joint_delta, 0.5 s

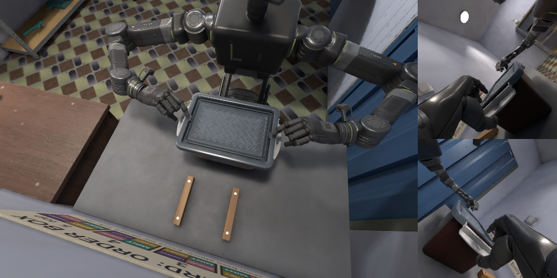R joints 83 75 -58 114 159 -42 -82, 489 -166 139, 30 69 -66, 0 69 72, 38, tips 15 10 125, 15 83 126, 6 43 74, -10 40 66, -22 39 59. L joints 90 77 -67 114 163 -42 -86, 488 171 139, 31 -69 -66, 0 69 -72, 38, tips 15 -11 124, 15 -84 125, 6 -44 74, -10 -41 66, -21 -40 59. Torso joints 102. Base. Camera 782 39 666, -40 -15 -90, -27 96 -4

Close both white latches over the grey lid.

R377474605510523524469501t500500500i500501500m499500500r500500500l501500500 L274459725509477514507499t500500500i500499500m500500500r500501500l500501501 B500500500
